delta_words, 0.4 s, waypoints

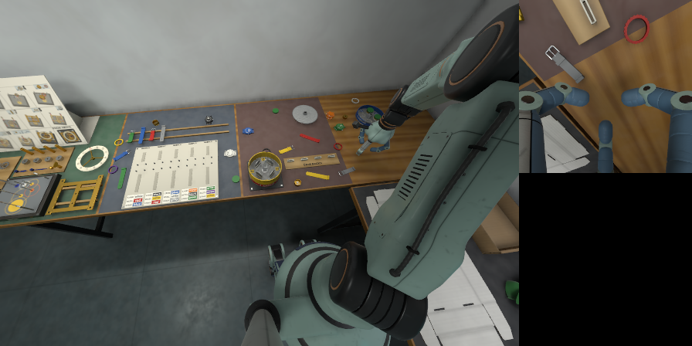R 450 614 433, 1 100 1, 77 -2 64, 42, tips 0 -29 133, 25 14 133, -25 15 133. Base. Head -6 63. Camera 1510, 0 89 46, 100 0 0

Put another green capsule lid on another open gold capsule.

R left 140 up 18 near 24 cw 2 tipleft 1 open 1t500500500i500500500m500500500
